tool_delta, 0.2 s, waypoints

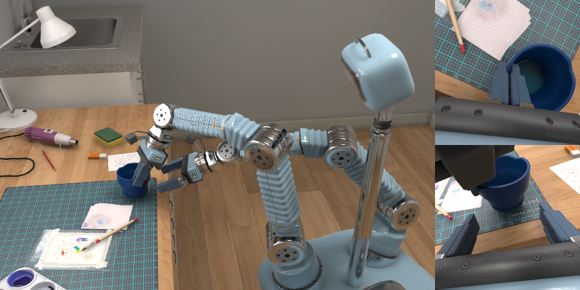R -170 846 1265, -92 39 0, 0 0 100, 94. L -242 827 1221, -46 87 -20, -39 1 92, 7. Camera 902, 0 50 87, 100 0 0

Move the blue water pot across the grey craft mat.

R500500500 L495500506500500500493
